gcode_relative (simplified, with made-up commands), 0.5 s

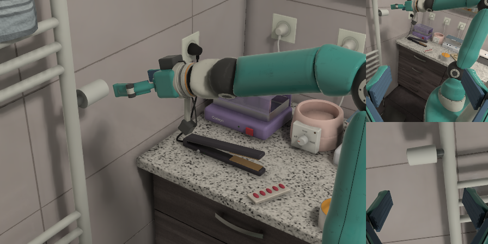R 405 -574 1246, 79 -54 -30, 58 81 10, 96. L 324 70 1289, -19 -98 -11, -97 17 16, 96. Camera 302 505 1776, 0 -87 -50, -100 0 0

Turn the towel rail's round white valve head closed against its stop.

T1 G91 G1 X14.7 Y-32.1 Z-9.7 A-24.5 B12.3 C19.5 S96.0
T2 G91 G1 X0.4 Y0.0 Z-0.1
